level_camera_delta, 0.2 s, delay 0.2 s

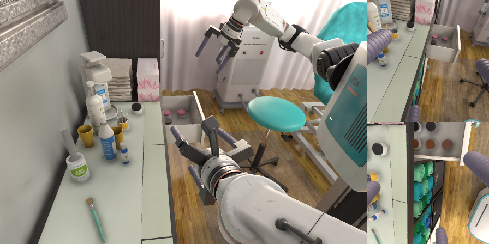R 139 339 882, -39 91 12, 54 12 83, 116. L 50 350 377, -24 34 91, 88 -32 35, 116. Camera 814, 4 60 80, 100 -6 0

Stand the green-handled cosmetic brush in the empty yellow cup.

R441502446487507500487 L501500500500500500500
